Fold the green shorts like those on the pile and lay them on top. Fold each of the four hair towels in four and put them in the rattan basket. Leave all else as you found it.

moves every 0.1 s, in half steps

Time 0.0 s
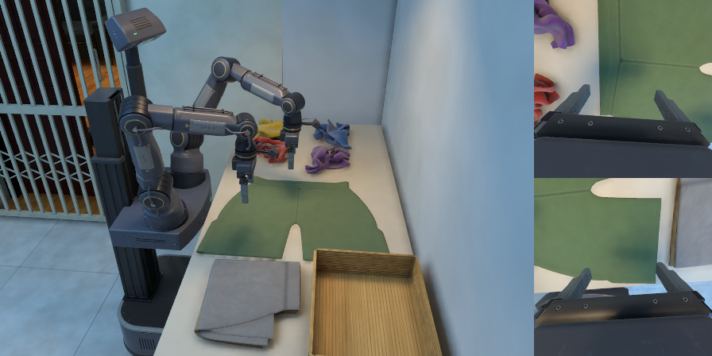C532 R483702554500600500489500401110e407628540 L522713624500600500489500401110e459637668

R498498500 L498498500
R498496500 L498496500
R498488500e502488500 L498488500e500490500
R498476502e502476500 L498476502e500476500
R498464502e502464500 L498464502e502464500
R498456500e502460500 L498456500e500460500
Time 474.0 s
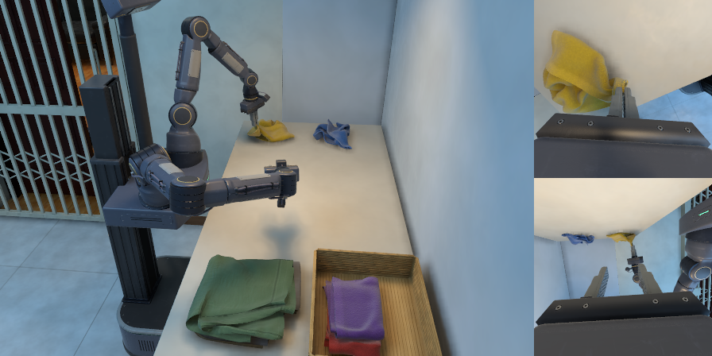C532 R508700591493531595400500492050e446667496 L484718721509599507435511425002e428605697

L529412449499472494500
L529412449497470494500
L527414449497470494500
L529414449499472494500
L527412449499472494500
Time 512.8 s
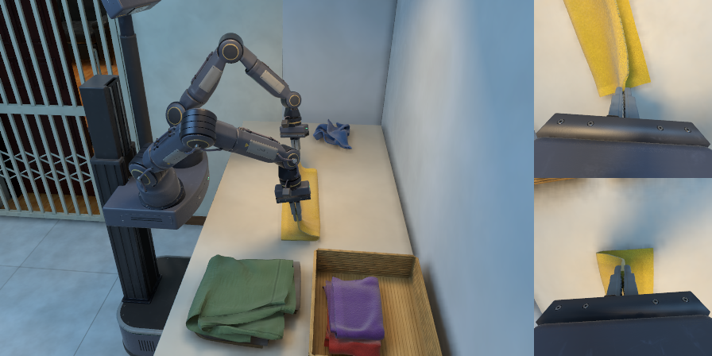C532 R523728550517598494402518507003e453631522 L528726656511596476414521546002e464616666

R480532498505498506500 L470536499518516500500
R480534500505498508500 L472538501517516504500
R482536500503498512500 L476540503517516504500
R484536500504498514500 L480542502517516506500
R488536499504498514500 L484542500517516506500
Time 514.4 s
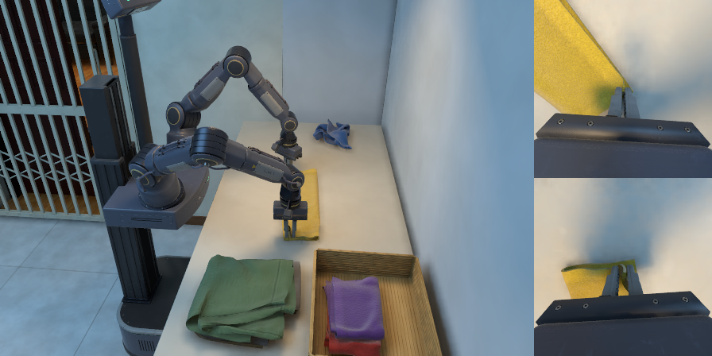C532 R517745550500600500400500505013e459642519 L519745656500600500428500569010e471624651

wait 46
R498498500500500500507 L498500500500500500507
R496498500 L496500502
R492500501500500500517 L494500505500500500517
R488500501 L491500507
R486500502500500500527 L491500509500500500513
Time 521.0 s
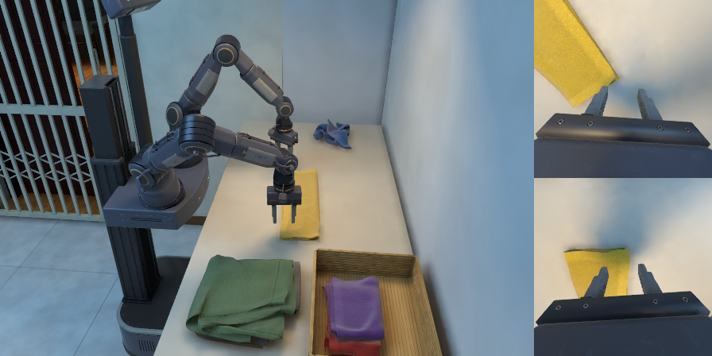C532 R512730553500600500400500496050e452633520 L515730661500600500422500562050e461614655

R510460539500466500505 L504456516500468500500e481488494
R510462537500468500500 L500456514500468500500e481488496
R510462539500468500500 L500458516500466500500e483490496
R508464539500466500500 L502458516500466500500
R508466539500466500503e513506511 L504460516500468500500
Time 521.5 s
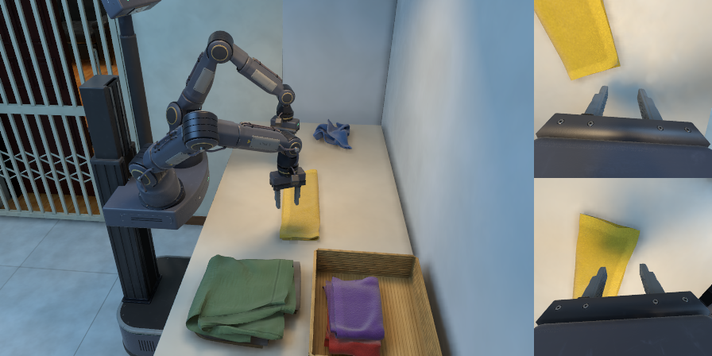C532 R515720563500600500406500467055e454632523 L516719665500600500407500537050e456611654

R510468539500468498500e515506512 L502462514500468500500
R510470539500468500500e518506514 L502464514500468500500
R510470537500468500500e518504516 L502466516500468500500
R510472539500466500504e518506518 L502466516500466500500
R510474539500466498500e518508518 L502468516500466500500
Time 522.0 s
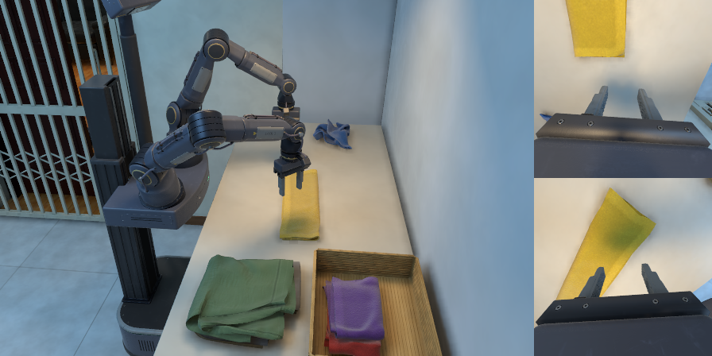C532 R518713573500600500420500440062e458633527 L517710669500600500400500508050e452609653

R508478539500466500500 L502472516500468500500
R508478539500466500500 L502474516500468500500
R510480537500468500503 L502476514500468500500
R510482537500468500500 L502476514500468500500
R510484539500468500500 L500480516500468500500
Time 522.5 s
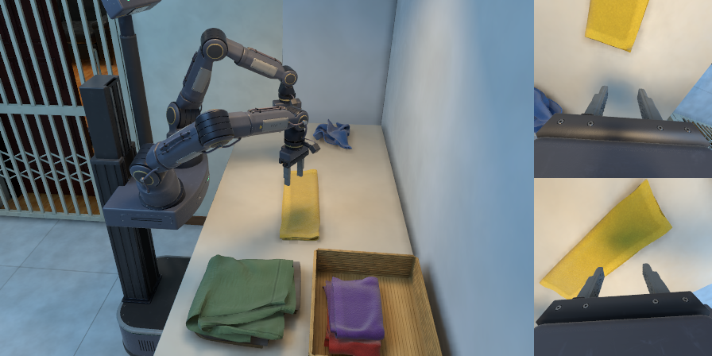C532 R521708582500600500441500419065e463634532 L518703672500600500402500479050e451609653

R508488539500466500500 L500482516500468500500e505504487
R508488539500466498503 L502482516500466500500
R510490537500468498500 L502484514500466500500
R510492537500468500500 L502486514500468500500
R510492537500468500500e525520525 L502486514500468500500
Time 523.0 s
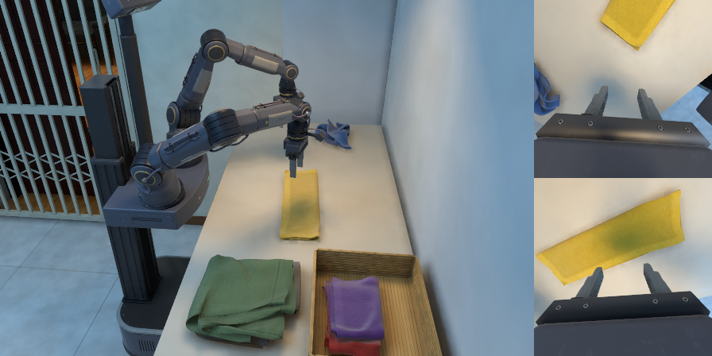C532 R524705592500600500467500406068e468637539 L519699676500600500413500451050e451609650

R508492539500466500504 L502488516500468500500
R508494537500466500500 L502488516500468500500
R508494535500470498500 L502490514500470500500
R505496524500482500500 L499492508500480500500
R499496510500492500500
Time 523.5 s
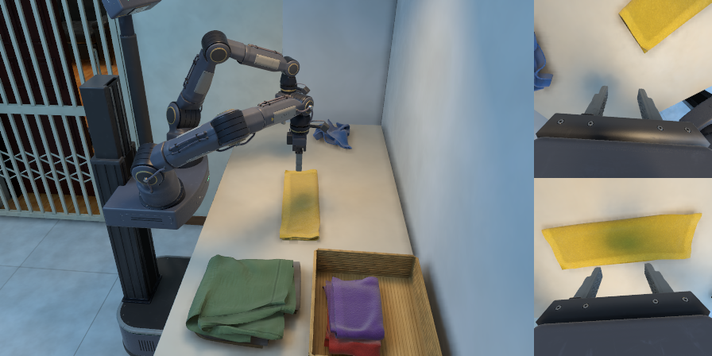C532 R527704601500600500493500400072e472640545 L520697680500600500428500430050e453610649

hold
R498498498
hold
hold
R500534500
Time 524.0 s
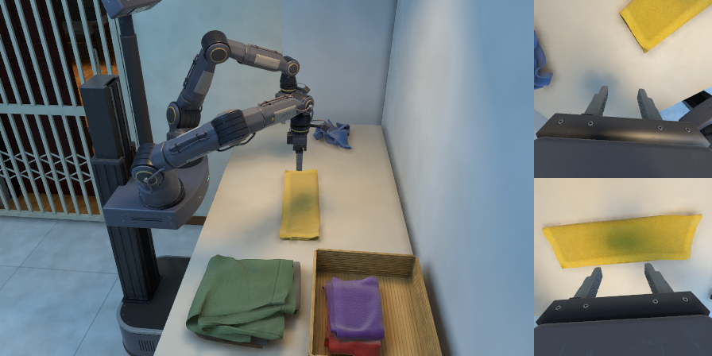C532 R527704601500600500494500400072e472640545 L520696680500600500428500430050e453610649

R502568502
R502586504e522542498
R502582504e522542498
R500584504e520542500
R500582504e519540504
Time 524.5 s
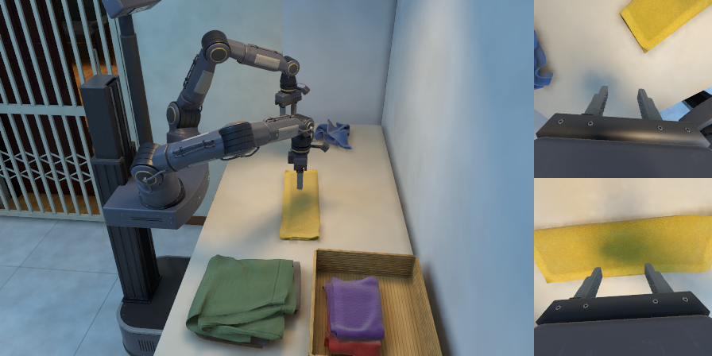C532 R528726602500600500494500400072e477649545 L520697680500600500428500430050e453610649

R502582504e519542506
R502578504e519544508
R500560502
R498542500
R498530500
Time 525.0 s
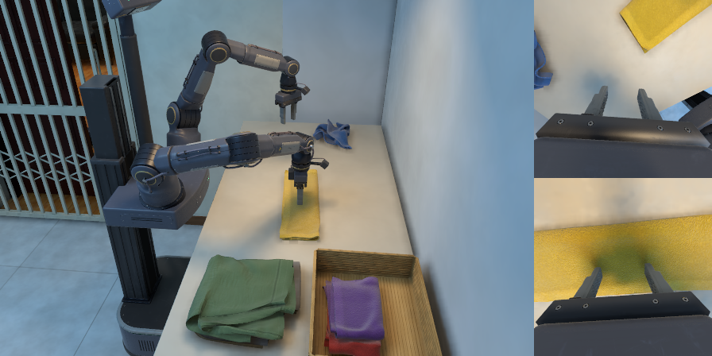C532 R529742603500600500493500400072e481658546 L520696680500600500428500430050e452610649

R498528498
R500518500
hold
R498506498500500500492
hold
hold
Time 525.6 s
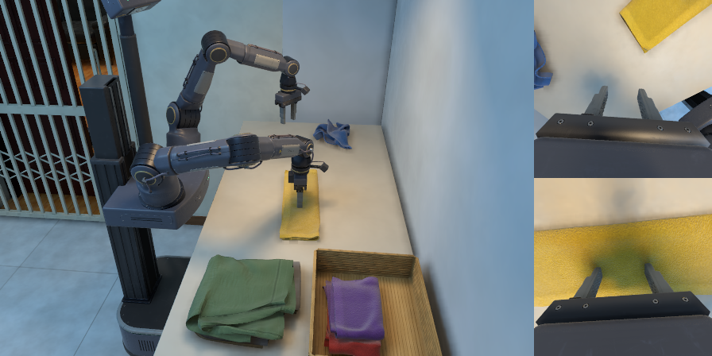C532 R529745603500600500493500400072e481659546 L520696680500600500428500430050e453610649

hold
hold
hold
R498506498500500500492
hold
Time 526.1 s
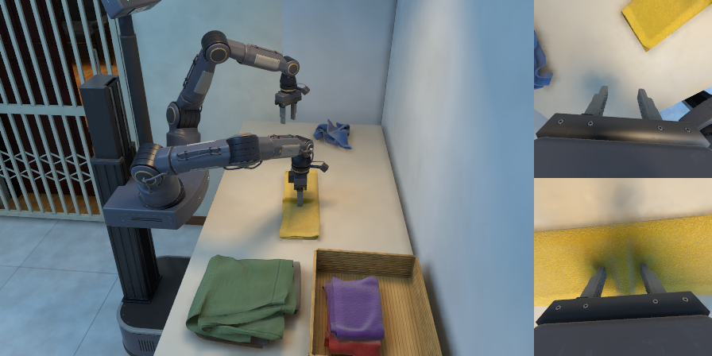C532 R529745603500600500493500400057e481659546 L520697680500600500428500430050e453610649

hold
hold
R498506498500500500492
hold
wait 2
R498506498498500500493
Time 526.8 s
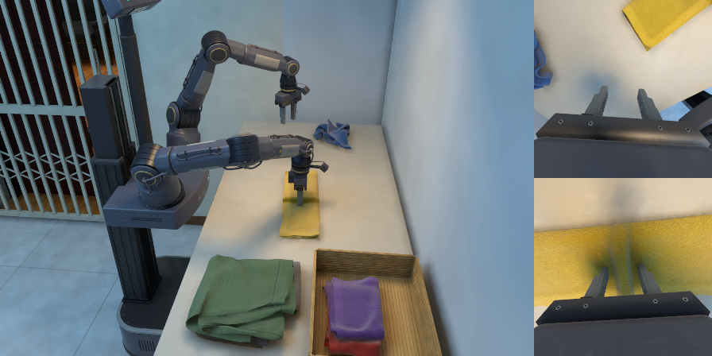C532 R529745603500600500493500400050e481659546 L520696680500600500428500430050e453610649

hold
R498506500500500500492
hold
R498506498500500500492
hold
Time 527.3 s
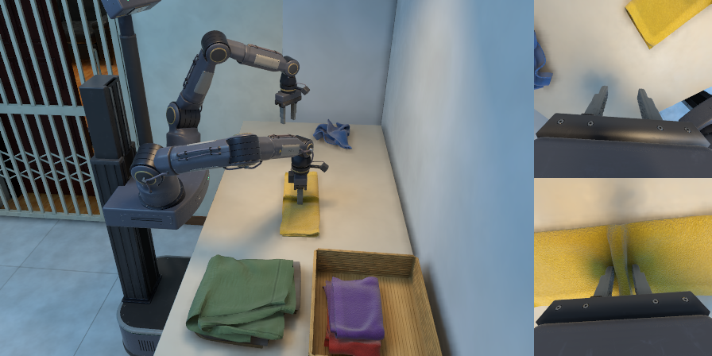C532 R529745603501600500493500400029e481659546 L520696680500600500428500430050e453610649

R498506498500500500490
hold
R496506498500500502493
hold
R496506498498500500492
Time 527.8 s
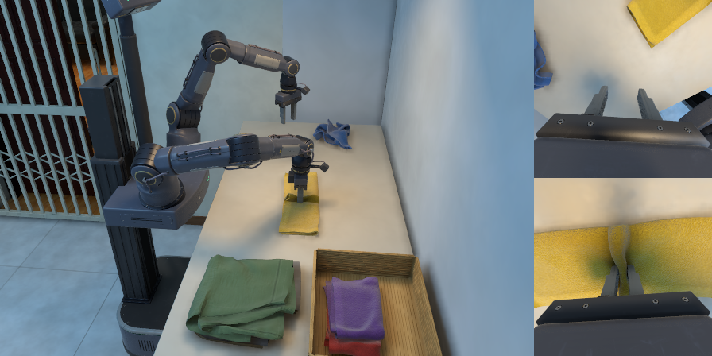C532 R529745603500600500493500400015e481659546 L520697680500600500428500430050e453610649

hold
R496506498500500500495
R496506498500500502495
R496506498500500502495
hold
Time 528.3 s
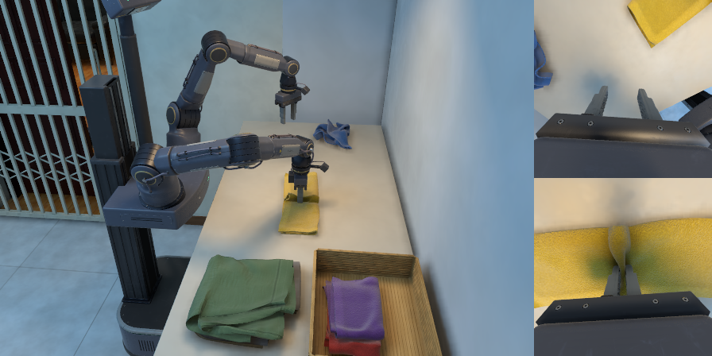C532 R529745603500600500493500400009e481659546 L520696680500600500428500430050e453610649

hold
R496482500
R496460500
R496446500e491478495
R498442500e491478495
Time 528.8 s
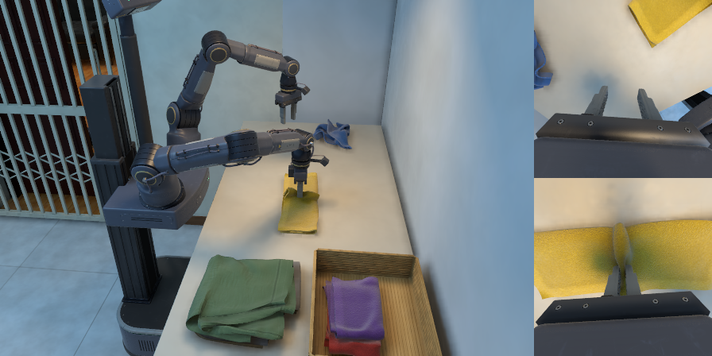C532 R529737603500600500493500400009e480656546 L520696680500600500428500430050e452610649

R498440498e492476499
R498440500e490474501
R498442500e490476501
R500440500e490476501
R498442500e490478501
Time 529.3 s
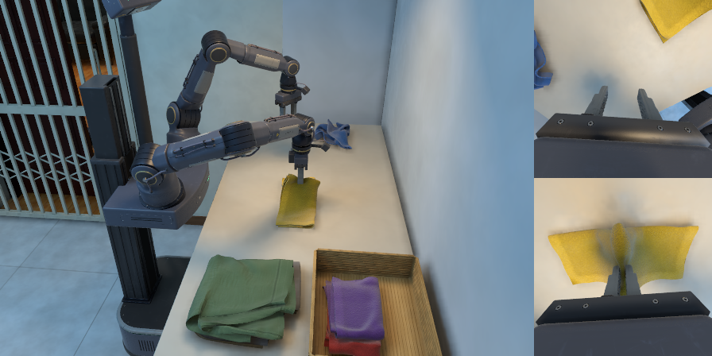C532 R529722603500600500493500400009e477649545 L520696680500600500428500430050e452610649

R498442500e490478503
R500440500500500498500e490478505
R502434502500500496500e489474507
R504430502500500496500e489476507
R504430500500502496500
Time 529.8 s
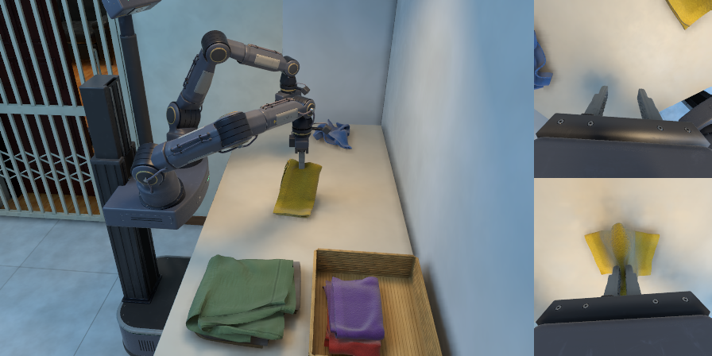C532 R530706603502600500493500400009e474642547 L520696680500600500428500430050e453610649

R502434500
R502434502500500496500
R504432502500500496500
R508434501500502496500
R525444505499502494500
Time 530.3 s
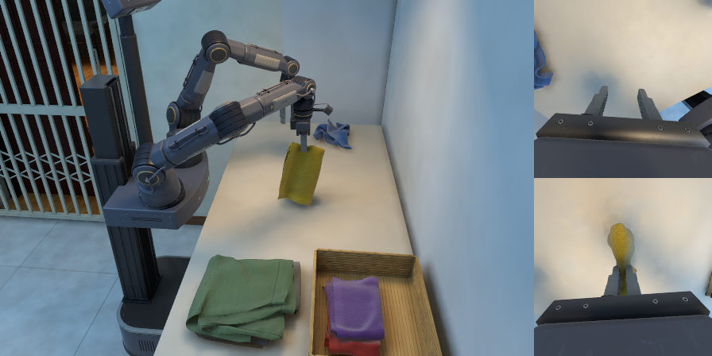C532 R532689603505600500492500400009e471636550 L520696680500600500428500430050e453610649

R542456512499502490500
R552464512499502490500
R554466512499504490500
R558478514505502489500e519524544
R558490518509502487500e520530538
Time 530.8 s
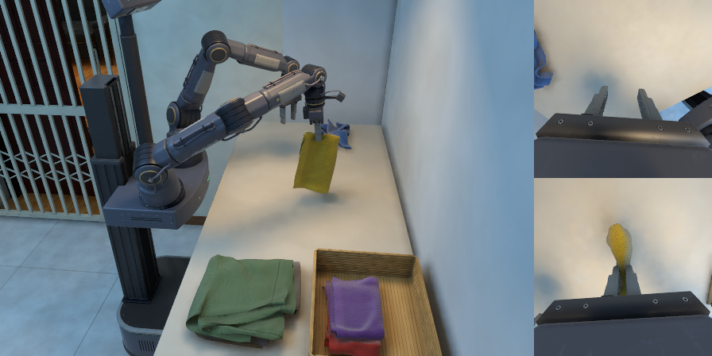C532 R546681607513599501490502401009e474638561 L520696680500600500428500430050e453610649

R560500516511502487500e520532534
R560498517511500489500
R560498517513500489500
R554498518513500489500
R535498510509502491500
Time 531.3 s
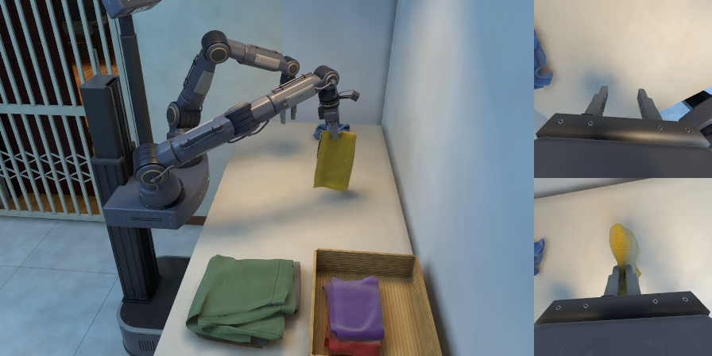C532 R561681611523597511490513401009e479646573 L520696680500600500428500430050e452610649

hold
hold
hold
hold
hold
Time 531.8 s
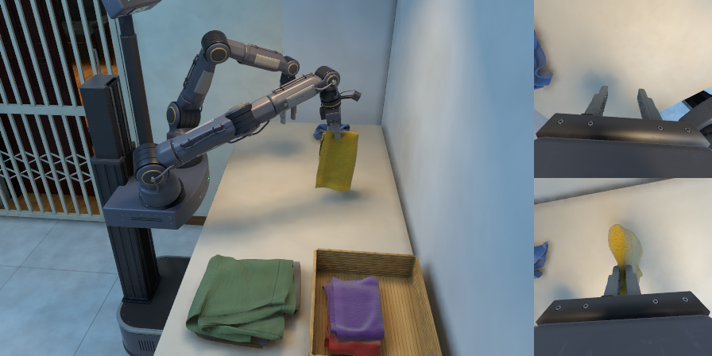C532 R562681612524597511490514401009e479647575 L520697680500600500428500430050e452610649

R496500498
hold
R496498498
hold
hold
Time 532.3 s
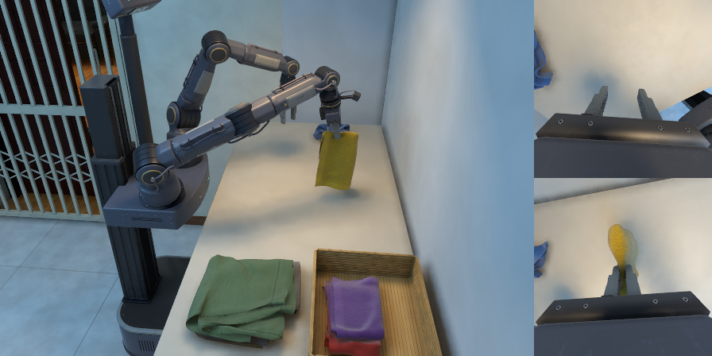C532 R562681612524597511490514401009e479647575 L520696680500600500428500430050e452610649

hold
hold
B500495500
B500485500
B500473500
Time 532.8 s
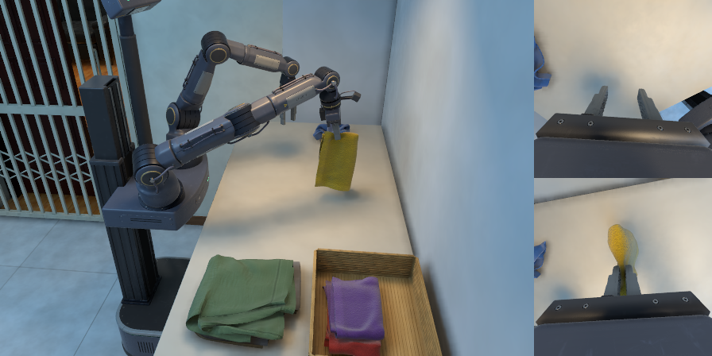C532 R561681609524597511490513401009e479647572 L519697677500600500428500430050e452610647

B500461500
B500452500
B500444501
B500438501
B500432500
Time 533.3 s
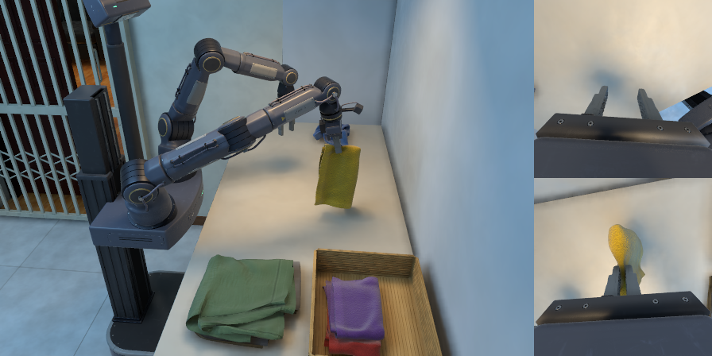C532 R559681581524597511490514401009e476647547 L516697650500600500429500430050e450610622

B500430500
B500431500
B500432500
B500436500
B500444500
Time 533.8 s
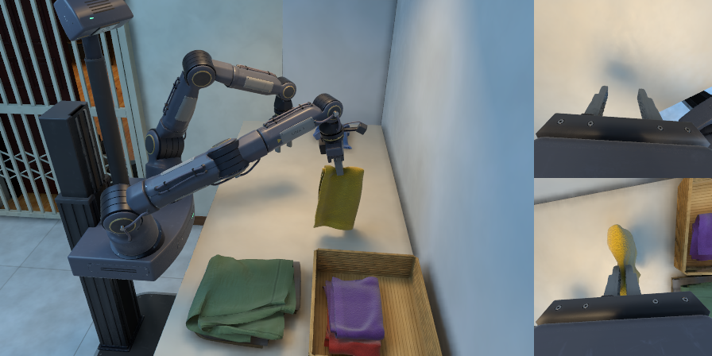C532 R555681546524596511490514402009e473647512 L513696615500600500428500430050e446610587

L498500504 B500451501
B500460500
B500471500
B500483500
hold
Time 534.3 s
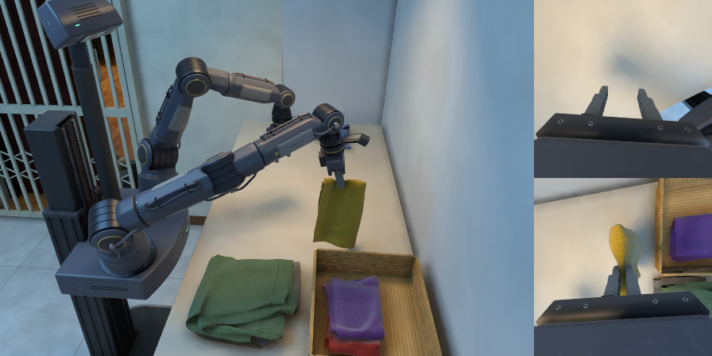C532 R554681530524596511490514402009e471647494 L511696599500600500429500430050e444610569

hold
hold
hold
hold
hold
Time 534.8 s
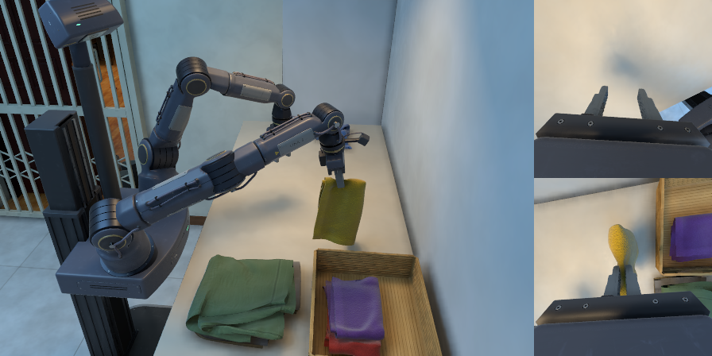C532 R554681531524597511490514401009e471647494 L511697600500600500429500430050e444610569

hold
hold
hold
hold
hold
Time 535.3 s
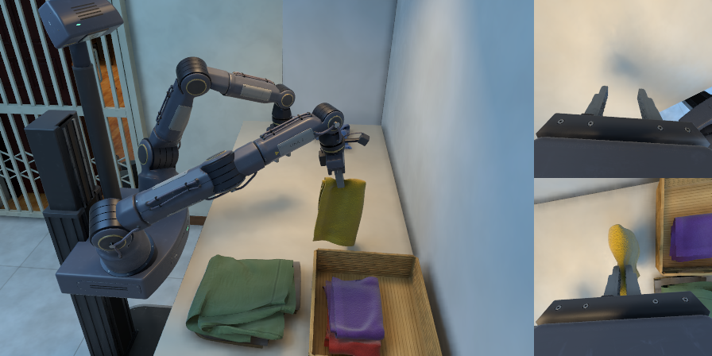C532 R554681531524597511490514401009e471647494 L511697600500600500429500430050e444610569

hold
hold
hold
hold
hold
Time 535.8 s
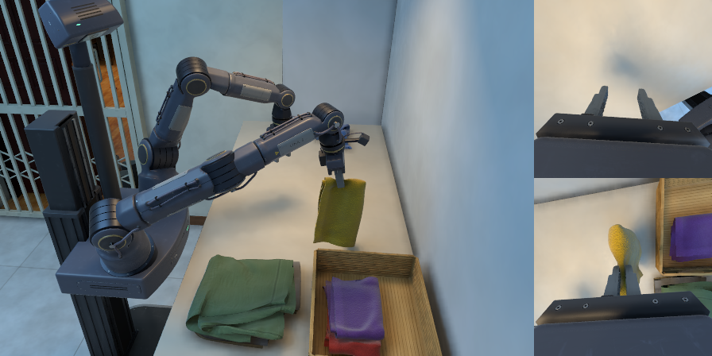C532 R554681531524597511490514401009e471647494 L511697600500600500429500430050e444610569

hold
hold
hold
hold
hold
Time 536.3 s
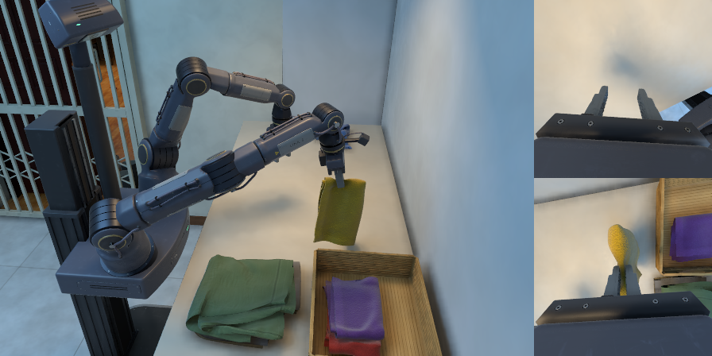C532 R554681531524597511490514401009e471647494 L511697600500600500429500430050e444610569

hold
hold
hold
hold
hold
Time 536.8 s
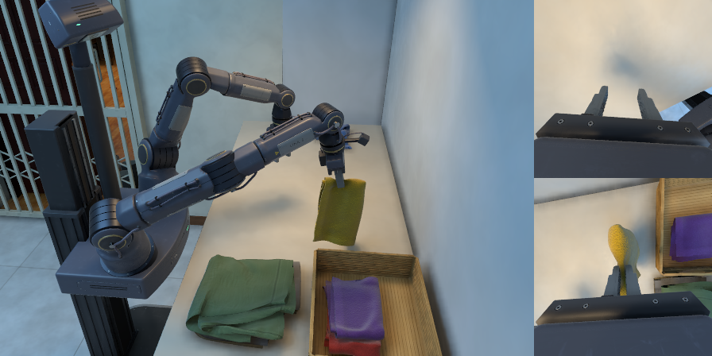C532 R554681531524597511490514401009e471647494 L511697600500600500429500430050e444610569

hold
hold
hold
hold
hold
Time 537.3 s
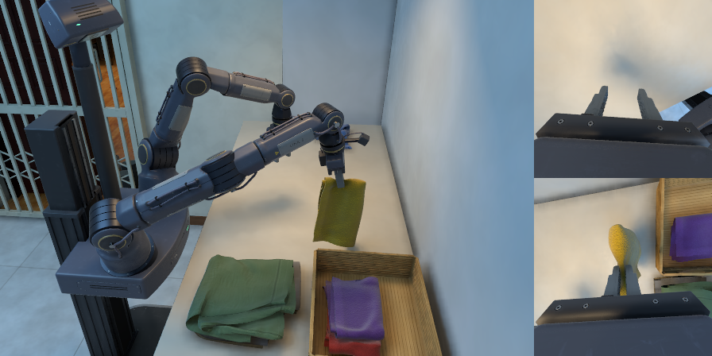C532 R554681531524597511490514401009e471647494 L511697600500600500429500430050e444610569

R508516495512500499500
R519534490524500499500
R528544481532500498500
R526540481532500498500
R515528470530500499500
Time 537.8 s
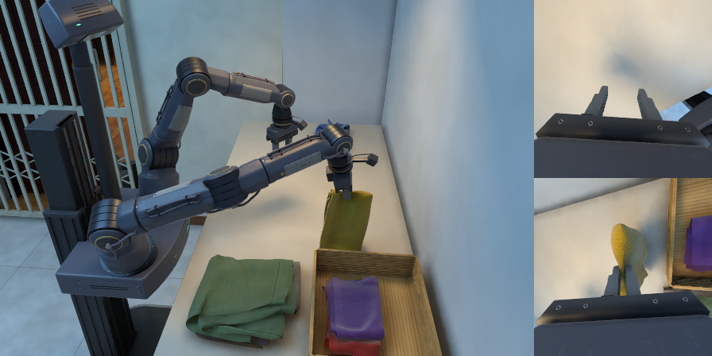C532 R559690528524592531490534406009e473652483 L512697599500600500429500430050e444610569

R505520455526500497500
R502516443526500497500
R502514443526500497500
R500512448520500498500
R497508450514500498500
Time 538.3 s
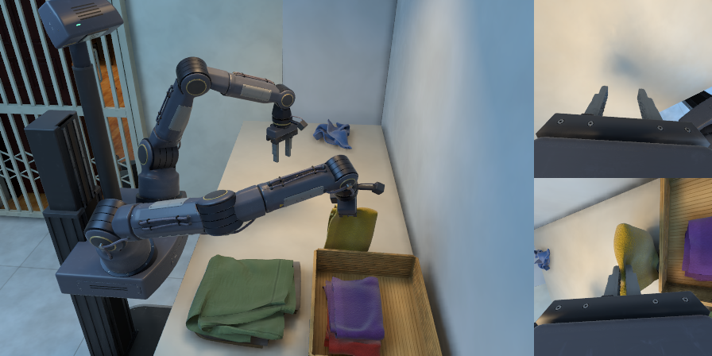C532 R560695514526584548491552415008e471656462 L511697599500600500429500430050e444610569

R497506454510498499500
R497506452510500499500
R497506452510500499500e494524464
R497506452510500499500
R496510448510500499500
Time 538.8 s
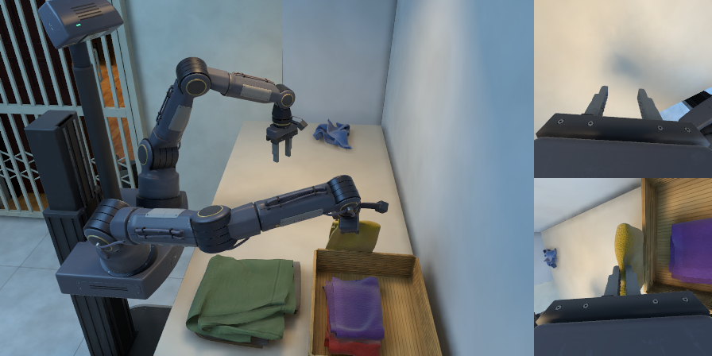C532 R560697502527579555492558419008e469660452 L511697599500600500429500430050e444610569

R494514446508500499500
R494516444508500499500
R494516444508500499500
R496516444508500499500
R496516444506500499500
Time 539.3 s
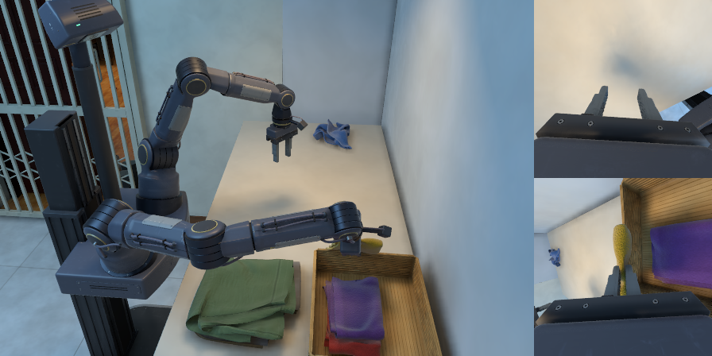C532 R559701487527576560492563423008e466665444 L511696599500600500429500430050e444610569

R494518446504500500500
R492518449
R492520449
R492520449
R492522449
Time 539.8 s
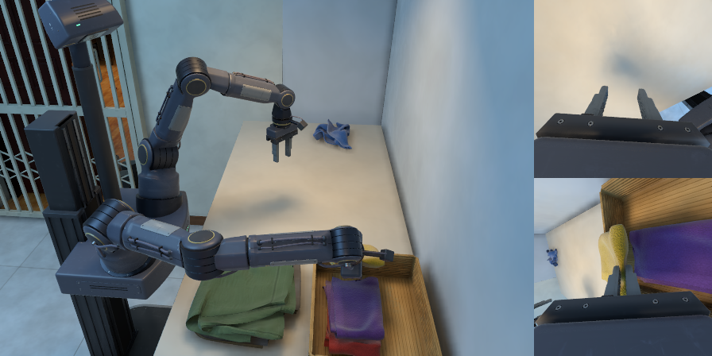C532 R558707473527575560492564424008e464668439 L511696599500600500429500430050e444610569

R493522451
R492526445492500503500
R492530443486500504500
R492532445482498504500
R492534443480498504500
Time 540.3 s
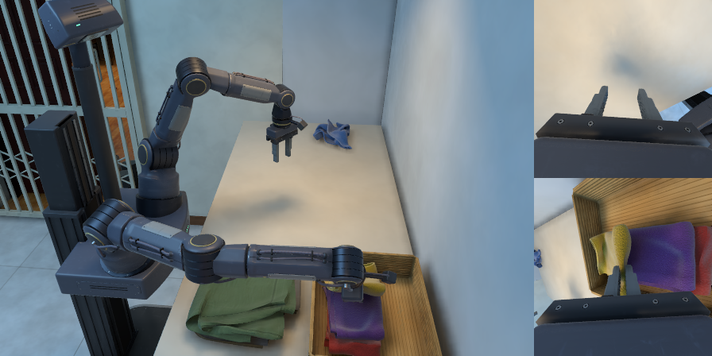C532 R557715459525581553492557418008e464671439 L511696599500600500429500430050e444610569

R492530447478498504500
R492528449476498505500
R493526451475498507500
R493524453473498507500
R492526465473498509500
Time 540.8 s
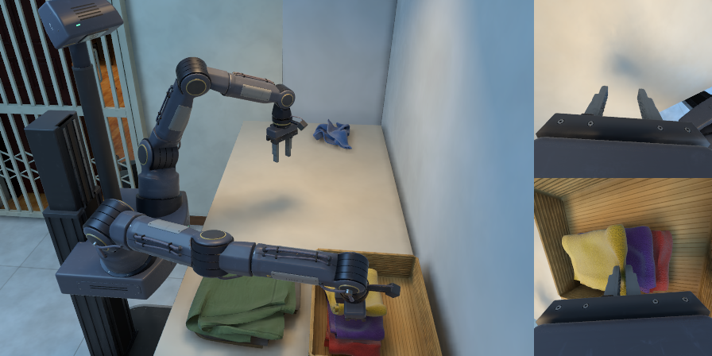C532 R555722446519591536491538408008e468672445 L511696599500600500429500430050e444610569

R493530475475498509500
R494534483475498509500
R496532484477498509500
R495518490483500506500
R496506498
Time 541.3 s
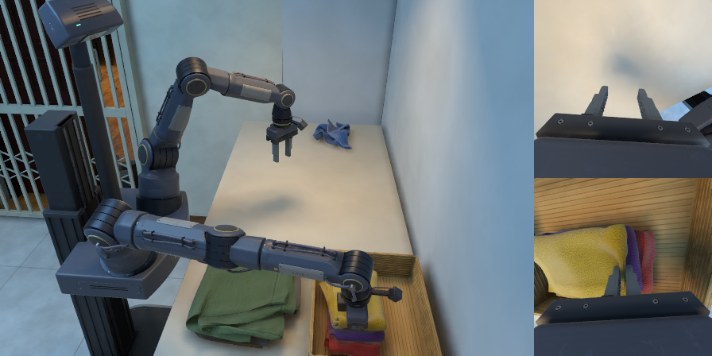C532 R555729442512597520490521403008e473677456 L512697599500600500429500430050e444610569

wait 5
R496498502
hold
hold
hold
hold
R492498501496500498500
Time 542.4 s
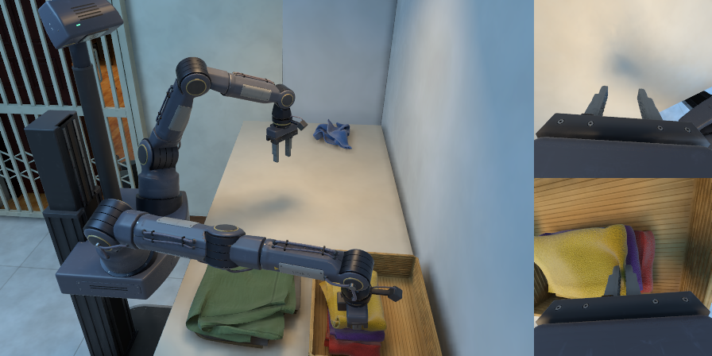C532 R555729442513597520490521403008e473676456 L511696599500600500429500430050e444610569

R486500500494500499500e462472426
R477500496494500497500e464476428
R482500500498500496513e473486455
R484502500
R492498501498500500500
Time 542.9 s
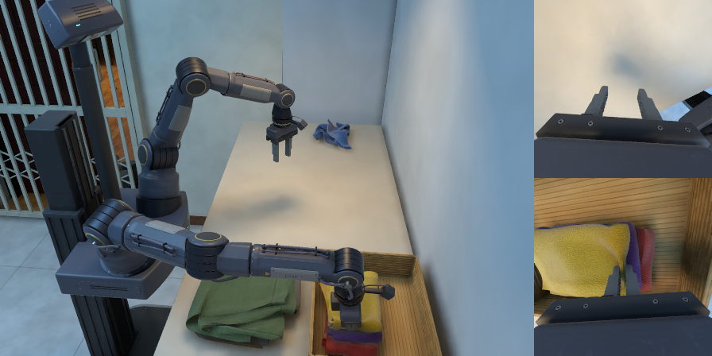C532 R552730441514598517490518402017e465670441 L511696599500600500429500430050e444610569

R496500500
R498498502500500500508
R498498498
R497500494500500500508
R497500492
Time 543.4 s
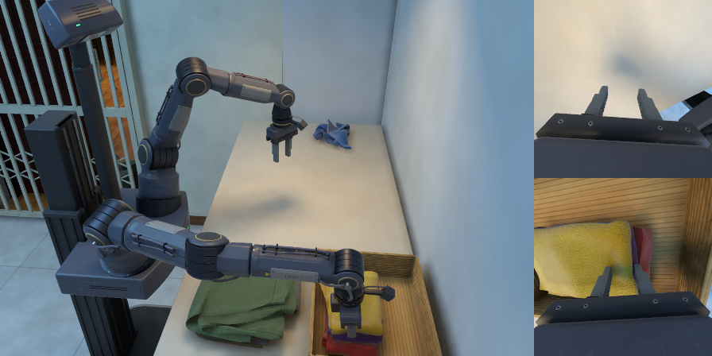C532 R552730441514598516490518402037e465671441 L511696599500600500429500430050e444610569

R495500492500500500508
R495498490
R497500490500500500505
R497500492
R497500492
